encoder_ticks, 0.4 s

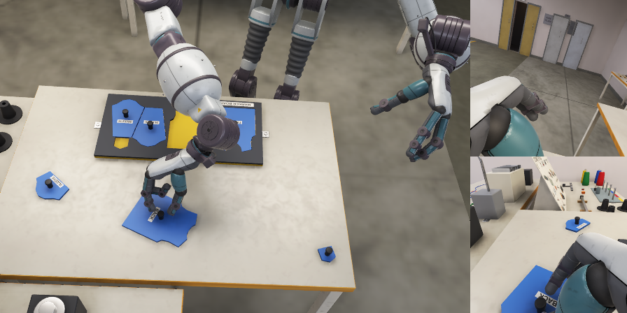R joints 80 8 -82 60 18 -87 145, 917 -5 38, 51 12 -85, 23 -97 0, 16, tips 21 32 154, 23 83 155, 9 54 93. L joints 20 39 22 125 39 -72 66, 650 457 316, 57 -48 -67, -71 -70 -10, 119, tips 21 13 152, 30 -130 154, 6 -130 154. Torso joints 523. Camera 1408 330 1089, -56 -18 -81, -39 92 7
2957,2143,1117,2735,2253,1063,3701,16,21,32,154,23,83,155,9,54,93,2277,2487,2298,3470,2488,1225,2801,119,21,13,152,30,-130,154,6,-130,154,523

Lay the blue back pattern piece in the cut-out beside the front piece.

2955,2125,1117,2694,2245,1089,3699,2,21,43,153,24,75,155,9,54,92,2277,2487,2298,3469,2489,1226,2800,119,21,13,152,30,-130,154,6,-130,154,523
